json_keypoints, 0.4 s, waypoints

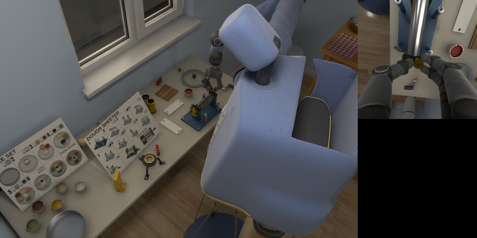R 344 -688 159, 1 0 -100, 96 -27 1, 15, tips 0 -20 177, 15 18 178, -15 18 178. Base. Camera 46 692 1523, 23 -60 -77, -93 -35 0
{"arm": {"points": [342.9, -687.3, 278.7, 327.1, -682.9, 158.5, 360.9, -692.5, 158.9], "thumb": [0.0, -19.6, 176.6], "index": [15.2, 17.9, 178.3], "middle": [-15.2, 18.2, 178.0]}, "base": [0.0, 0.0, 0.000]}

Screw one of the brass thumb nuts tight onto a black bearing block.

{"arm": {"points": [344.3, -686.3, 278.6, 339.8, -678.3, 158.5, 350.5, -695.5, 158.7], "thumb": [0.0, -16.4, 175.6], "index": [15.2, 17.2, 177.7], "middle": [-15.2, 15.9, 177.2]}}
